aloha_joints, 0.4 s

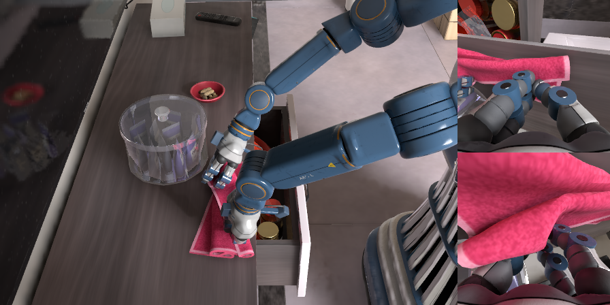R joints 22 109 41 29 -45 20 -107, 688 -91 455, 52 36 -78, -19 93 31, 1, tips 0 -6 117, 15 23 117, -16 11 121. L joints 18 97 27 44 -51 35 -69, 629 100 474, 20 -25 -95, -8 96 -27, 0, tips 0 7 116, 15 -7 119, -15 -8 119. Torso joints 23. Camera 603 870 1345, 4 -76 -65, -100 -2 -3
[0.319, 1.688, 0.471, 0.773, -0.889, 0.612, -1.197, 0.00, 0.000, 0.007, 0.116, 0.015, -0.007, 0.119, -0.015, -0.008, 0.119, 0.379, 1.910, 0.722, 0.501, -0.780, 0.342, -1.862, 0.01, 0.000, -0.006, 0.117, 0.015, 0.023, 0.117, -0.016, 0.011, 0.121, 0.023]

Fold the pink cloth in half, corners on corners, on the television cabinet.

[0.322, 1.674, 0.467, 0.792, -0.890, 0.609, -1.190, 0.32, 0.000, 0.033, 0.117, 0.015, -0.032, 0.119, -0.015, -0.032, 0.119, 0.379, 1.911, 0.724, 0.499, -0.779, 0.343, -1.864, 0.00, 0.000, 0.000, 0.112, 0.016, 0.018, 0.116, -0.015, 0.006, 0.118, 0.023]
